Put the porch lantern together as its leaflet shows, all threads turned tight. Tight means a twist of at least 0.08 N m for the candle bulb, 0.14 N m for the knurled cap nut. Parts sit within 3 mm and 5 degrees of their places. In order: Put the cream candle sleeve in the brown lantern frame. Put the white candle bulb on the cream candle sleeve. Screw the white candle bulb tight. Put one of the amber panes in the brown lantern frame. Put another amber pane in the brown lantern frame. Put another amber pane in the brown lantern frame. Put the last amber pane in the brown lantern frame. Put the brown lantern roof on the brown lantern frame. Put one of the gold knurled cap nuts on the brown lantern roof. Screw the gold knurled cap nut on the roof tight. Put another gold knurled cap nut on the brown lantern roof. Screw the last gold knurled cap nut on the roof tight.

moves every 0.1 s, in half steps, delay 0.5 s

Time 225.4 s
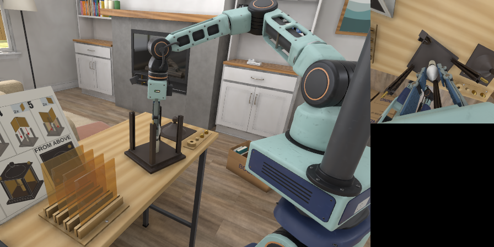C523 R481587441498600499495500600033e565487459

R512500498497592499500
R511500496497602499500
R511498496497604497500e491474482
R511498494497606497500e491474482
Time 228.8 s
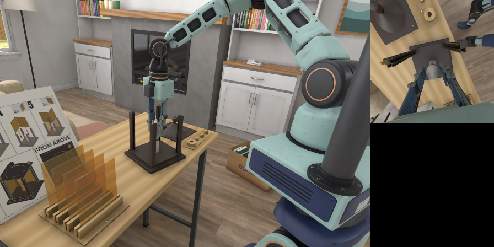C523 R482587442499600499578500438044e557469445

R499502498500394500500e513532525
R501502502502394499500
R498500501500394500500
R498500501500394500500e509532520
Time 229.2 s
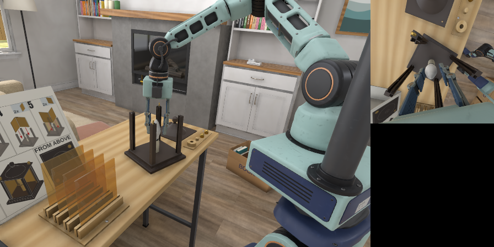C523 R483586441500600499599500511044e560475451

R500502500502394499500
R500502500502394499500
R499500498500392500500e507528514
R500500500500394500500
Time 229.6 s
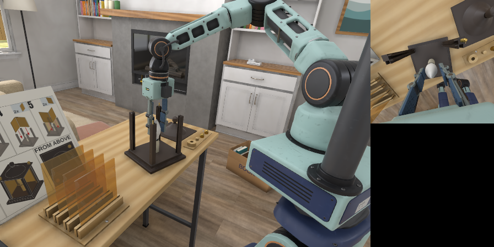C523 R483587441499600499560501580044e563482456

R501500502500394500500e505530513
R500500500502394499500
R500502500502392499500e502528510
R499500498502392499500
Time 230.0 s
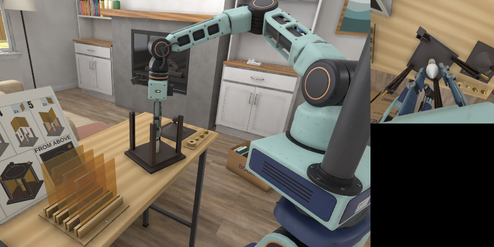C523 R482587441499600500483500598044e565488459

R500500500499392498500
R500500500499394498500e503522508
R500502500502394499500
R500502500502394499500e503524508
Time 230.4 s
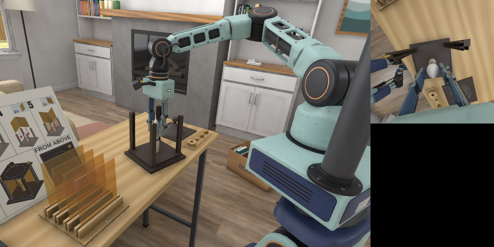C523 R483587441499600499417500555044e566494462

R500500500502394499500
R498500501500422500500
R500500500500464500500
hold
